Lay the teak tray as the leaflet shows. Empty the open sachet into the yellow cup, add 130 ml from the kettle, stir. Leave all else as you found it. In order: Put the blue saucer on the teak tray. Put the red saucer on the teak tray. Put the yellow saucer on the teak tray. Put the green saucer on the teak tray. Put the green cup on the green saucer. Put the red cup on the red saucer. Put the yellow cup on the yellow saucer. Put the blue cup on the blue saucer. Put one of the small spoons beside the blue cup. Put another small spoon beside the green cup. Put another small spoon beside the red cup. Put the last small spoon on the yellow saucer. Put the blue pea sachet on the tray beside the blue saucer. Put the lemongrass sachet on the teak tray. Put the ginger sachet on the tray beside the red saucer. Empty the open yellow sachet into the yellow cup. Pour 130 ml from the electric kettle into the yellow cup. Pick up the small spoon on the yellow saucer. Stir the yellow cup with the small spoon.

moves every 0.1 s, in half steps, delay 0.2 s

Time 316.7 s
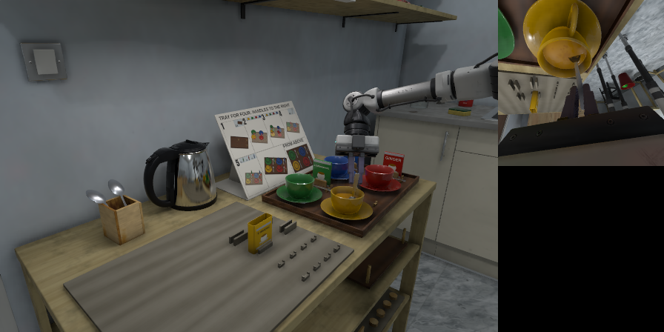C519 R573584454488582444598500479010e639512423

R455500485
R472500461
R506500455
R535498467
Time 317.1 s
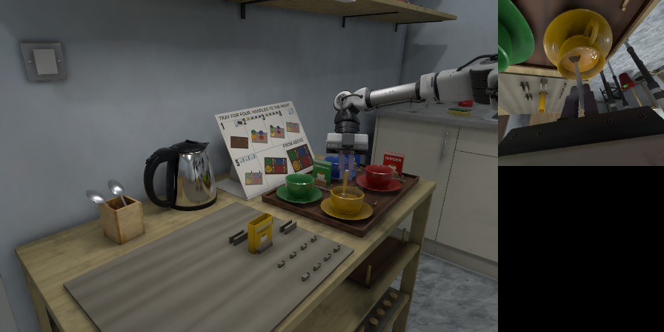C519 R567584458489582443598499480010e632514426

R548498498
R539500528
R510500546
R479502543
